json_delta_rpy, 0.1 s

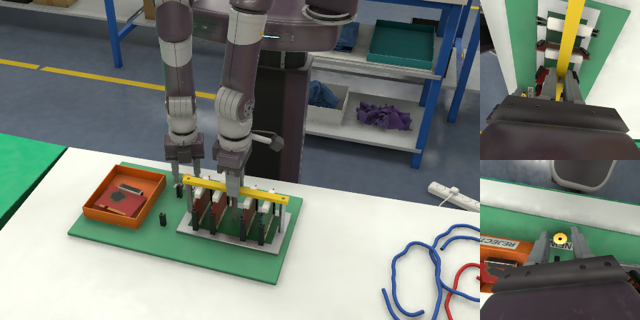R 317 -96 783, -1 0 -100, -38 92 0, 42. L 431 71 883, 0 0 -100, 100 0 0, 18. Base. Camera 1293 347 1678, -75 -23 -62, -30 96 0

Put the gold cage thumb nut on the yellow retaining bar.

{"left": {"position": {"x": 0.0, "y": 0.0, "z": -0.4}, "grip": 0.00}}
